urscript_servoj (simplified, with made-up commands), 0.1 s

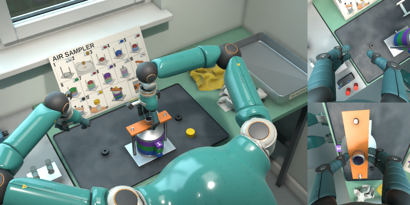R joints 119 52 -73 109 105 -92 85, 428 -53 162, 0 -1 -100, 100 -1 0, 40, tips 0 -30 145, 12 28 146, -12 28 146. L joints 116 86 -77 117 -81 68 -66, 515 196 202, 35 -25 -90, -58 -81 0, 39, tips 0 29 146, 12 -27 147, -12 -27 147. Torso joints 415. Base. Camera -433 431 1222, 62 -36 -70, -52 -85 -1
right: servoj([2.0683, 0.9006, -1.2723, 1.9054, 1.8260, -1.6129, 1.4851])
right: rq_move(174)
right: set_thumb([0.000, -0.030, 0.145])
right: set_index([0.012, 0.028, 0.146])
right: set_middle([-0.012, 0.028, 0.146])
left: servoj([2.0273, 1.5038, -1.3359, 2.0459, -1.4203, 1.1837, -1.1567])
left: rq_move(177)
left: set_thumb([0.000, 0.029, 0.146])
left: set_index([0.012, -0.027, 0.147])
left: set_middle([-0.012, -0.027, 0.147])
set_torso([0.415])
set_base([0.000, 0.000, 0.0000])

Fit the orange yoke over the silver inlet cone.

right: servoj([2.0689, 0.8995, -1.2713, 1.9116, 1.8267, -1.6112, 1.4923])
right: rq_move(203)
right: set_thumb([0.000, -0.010, 0.139])
right: set_index([0.012, 0.012, 0.142])
right: set_middle([-0.012, 0.014, 0.143])
left: servoj([2.0268, 1.5049, -1.3359, 2.0464, -1.4201, 1.1832, -1.1574])
left: set_thumb([0.000, 0.028, 0.146])
left: set_index([0.012, -0.028, 0.147])
left: set_middle([-0.012, -0.028, 0.147])
set_base([0.000, 0.000, 0.0001])
